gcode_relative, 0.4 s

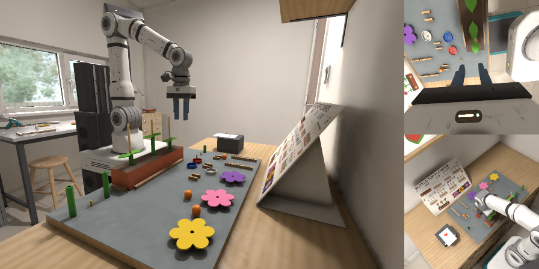R 371 -18 192, 0 -2 -100, -100 7 -1, 32. Camera 748 -665 281, -39 90 -21, 91 40 2

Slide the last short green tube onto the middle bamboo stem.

G91 G1 X36.7 Y67.5 Z-53.2 A0.9 B0.1 C-6.9 S25.8
